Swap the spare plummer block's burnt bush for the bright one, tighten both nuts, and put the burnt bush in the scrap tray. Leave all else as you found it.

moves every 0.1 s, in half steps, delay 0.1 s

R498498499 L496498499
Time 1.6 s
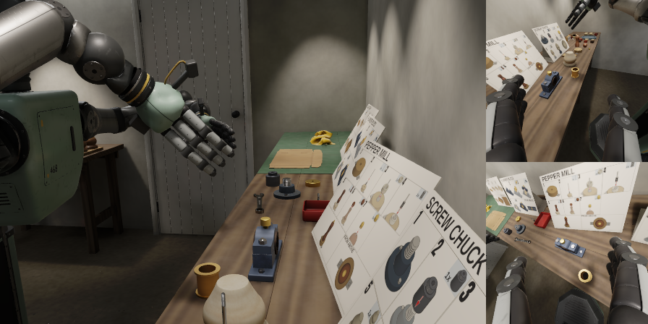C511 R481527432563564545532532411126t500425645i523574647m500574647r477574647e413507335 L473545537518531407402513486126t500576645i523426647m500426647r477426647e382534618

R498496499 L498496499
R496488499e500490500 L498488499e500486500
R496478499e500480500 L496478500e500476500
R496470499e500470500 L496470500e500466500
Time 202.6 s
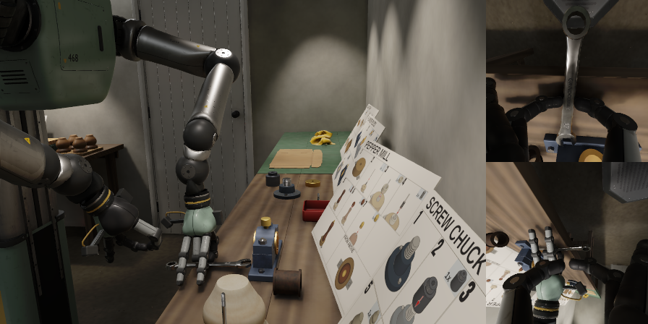C511 R448586446547580537416528547005t500488629i523602629m500510631r477601631e395491353 L476607463510599490528506596014t500519629i523398629m500487630r477398629e486493529

L499488504i500506505r500507506
L497484503i500506505m500506497r500507506
L495480502t500495497i500506505m500507497
L492480503t500494497i500506505m500508497r500503503
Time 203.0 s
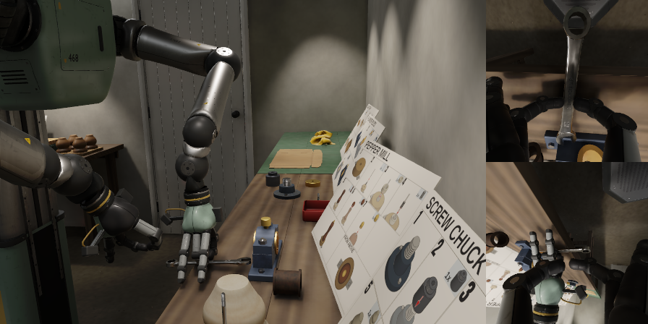C511 R448586446547580537416528547005t500488629i523602629m500510631r477601631e395491353 L475604464510599490528507596012t500518629i523404635m500488630r477405635e487491530

L492480503t500493497i500507505m500509496r500503502
L494486504t500492497i500503502m500510495
L497492503t500492496i500501501m500511494r500504503
Lt500491495i500503502m500513493r500505503
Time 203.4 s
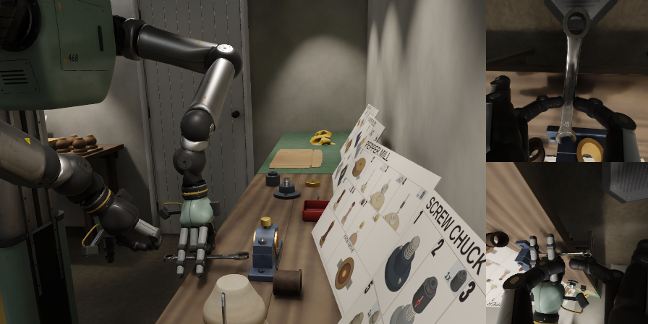C511 R448586446547580537416528547005t500488629i523602629m500510631r477601631e395491353 L474601464510599490528506596012t500517629i523409639m500488631r477408638e488490530

hold
hold
L496484509507502505500i500502501r500504502
L496468522512504509500i500502501r500505503
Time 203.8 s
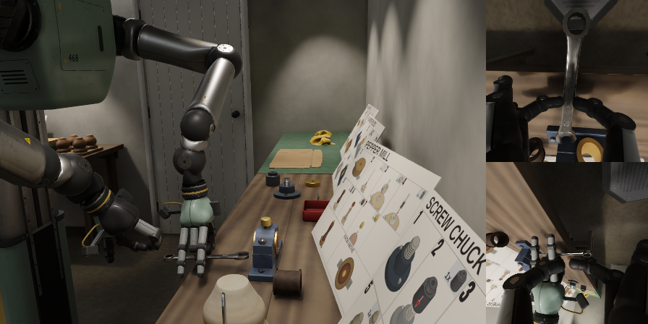C511 R448586446547580537416528547005t500488629i523602629m500510631r477601631e395491353 L474601464510599491529506596012t500517630i523412641m500488631r477413641e488490530

L498456538515504512500e512464509
R498498506e511498500 L500452554516504515500i500503501r500504502e513458520
R499496525504498501500 L508452568e517460543
R502494548506496502500 L514460574503500503500i500504502e516466558
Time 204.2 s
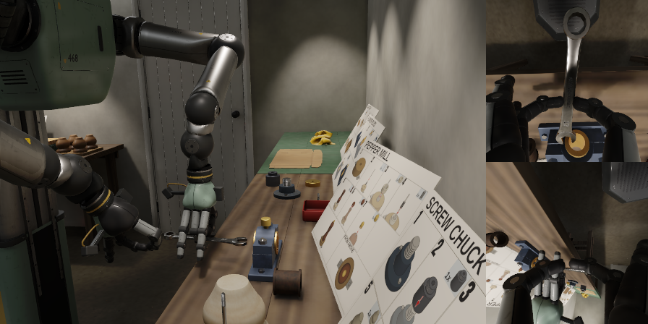C511 R448586447547580537416527547005t500488629i523602629m500510631r477601631e396491353 L474592473501600501531499595012t500517630i523416642m500488631r477418644e490483532

R504496571509494504500 L517472565i500505502r500502501
R506496587510492506500 L516484545
R513498591510492506500 L515492527
R519502592511492504500 L515496517502500501500i500502501r500501500
